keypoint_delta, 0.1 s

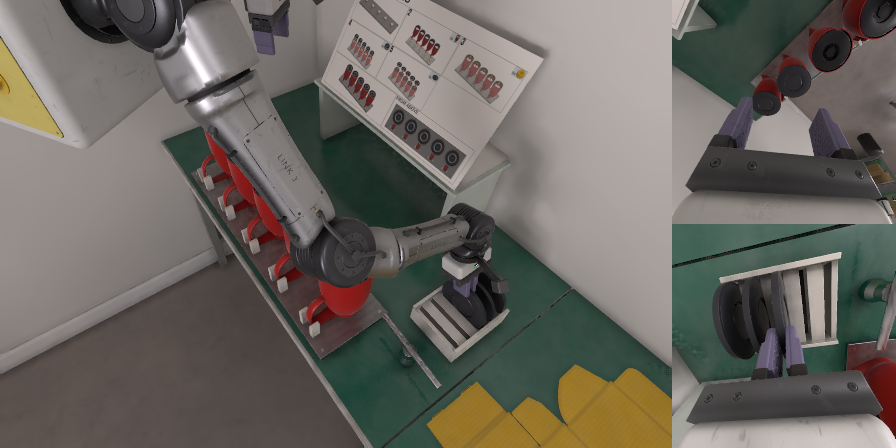R 287 793 468, 15 97 -21, -81 0 -58, 9. L -134 439 869, 0 100 0, -28 0 -96, 71. Base. Camera 1691, 0 78 63, 100 0 0

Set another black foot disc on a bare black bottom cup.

R494468501495500498510500508 L500500500 B500500500
